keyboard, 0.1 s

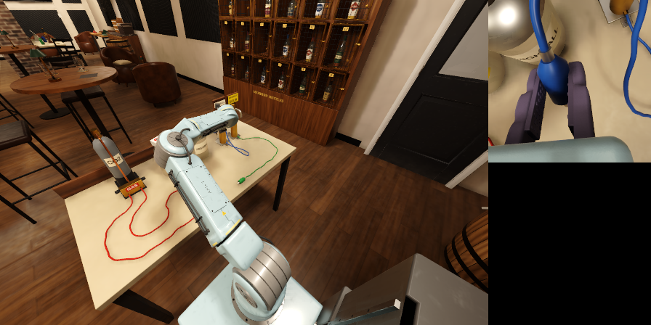R -151 477 818, -40 67 62, 84 0 54, 21. Base. Camera 1468, 0 67 75, 100 0 0

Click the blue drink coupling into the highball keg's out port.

> a13 r16 w11 i4 q2 j3 x20
